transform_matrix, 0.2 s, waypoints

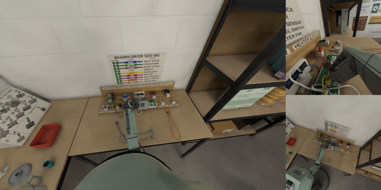R 683 -210 882, 59 -17 -79, -29 -96 -1, 1, tips 19 43 148, 21 71 150, 8 54 75, -14 52 68. Base. Head -17 46. Camera 107 -24 1627, 67 -20 -72, -29 -96 0
matrix: 0.754 -0.286 0.591 0.683 -0.232 -0.958 -0.167 -0.210 0.614 -0.011 -0.789 0.882; gripper: 0.001; thumb: 0.019 0.043 0.148; index: 0.021 0.071 0.150; middle: 0.008 0.054 0.075; ring: -0.014 0.052 0.068
base: 0.000 0.000 0.000
head: -0.296 0.800

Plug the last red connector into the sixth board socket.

matrix: 0.755 -0.285 0.590 0.685 -0.232 -0.958 -0.166 -0.210 0.613 -0.011 -0.790 0.877; gripper: 0.000; thumb: 0.022 0.067 0.139; index: 0.025 0.048 0.141; ring: -0.013 0.051 0.068
head: -0.291 0.809
